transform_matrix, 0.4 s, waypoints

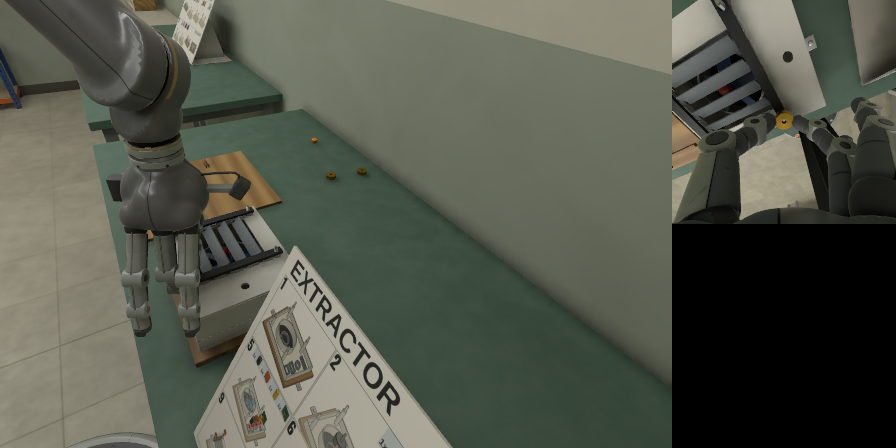R 400 14 115, -3 -3 -100, -54 -84 4, 21, tips 0 -23 175, 30 96 176, 0 21 178, -30 94 176. Base. Camera 344 -406 511, 48 62 -63, 81 -58 5
matrix: 0.843 -0.537 -0.025 0.400 -0.537 -0.843 -0.031 0.014 -0.005 0.040 -0.999 0.115; gripper: 0.021; thumb: 0.000 -0.023 0.175; index: 0.030 0.096 0.176; middle: 0.000 0.021 0.178; ring: -0.030 0.094 0.176
base: 0.000 0.000 0.000

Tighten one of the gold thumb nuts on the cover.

matrix: 0.130 -0.991 -0.043 0.400 -0.992 -0.130 -0.002 0.013 -0.004 0.043 -0.999 0.115; gripper: 0.006; thumb: 0.000 -0.011 0.171; middle: 0.000 0.002 0.170
base: 0.000 0.000 -0.001
